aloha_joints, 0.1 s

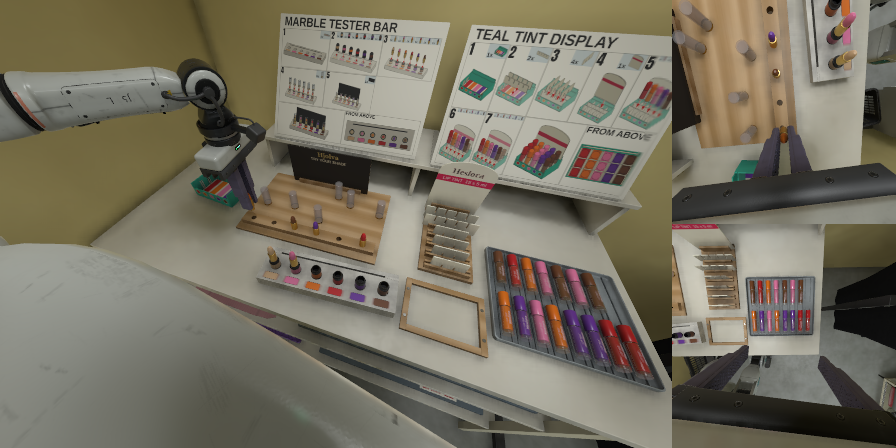R joints 124 58 -99 100 -68 107 -136, 420 -310 1131, 0 0 -100, 0 -100 0, 128. L joints 117 78 -120 108 -86 85 -49, 402 418 940, 1 0 -100, -97 -23 -1, 14. Torso joints 369. Base. Head 28 49. Camera 138 37 1335, 57 31 -76, 47 -88 0
[2.048, 1.362, -2.096, 1.878, -1.499, 1.482, -0.852, 0.11, 2.172, 1.010, -1.720, 1.738, -1.189, 1.871, -2.378, 1.00, 0.369, 0.000, 0.000, 0.000, 0.489, 0.862]

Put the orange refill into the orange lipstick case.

[2.075, 1.327, -2.049, 1.968, -1.457, 1.539, -0.730, 0.06, 2.172, 1.010, -1.720, 1.737, -1.189, 1.871, -2.378, 1.00, 0.369, 0.000, 0.000, 0.000, 0.489, 0.862]
